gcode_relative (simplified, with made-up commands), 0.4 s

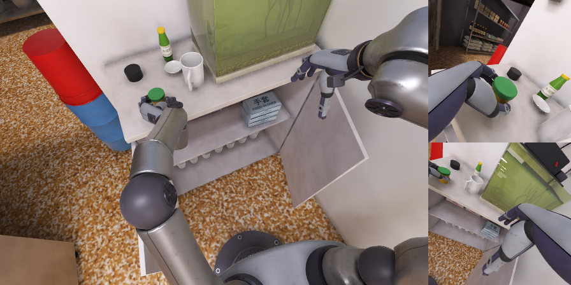R 443 -137 1209, 0 0 -100, 100 0 0, 106, tips 16 -12 136, 28 115 137, 6 116 138, -18 116 134. L 732 258 999, 83 -32 -45, -36 -93 -1, 52, tips 18 -23 137, 26 -92 139, 5 -92 139, -15 -91 135. Camera 154 174 1623, 47 -9 -88, -26 -96 -4

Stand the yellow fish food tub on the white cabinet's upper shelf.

T2 G91 G1 X0.0 Y0.0 Z0.0 A0.0 B0.0 C0.0 S36.1
T2 M100 (thumb) -2.1 -11.7 -1.3
T2 M100 (index) 0.0 0.2 1.2
T2 M100 (middle) 0.0 1.3 2.1
T2 M100 (ring) 1.3 5.6 -0.1
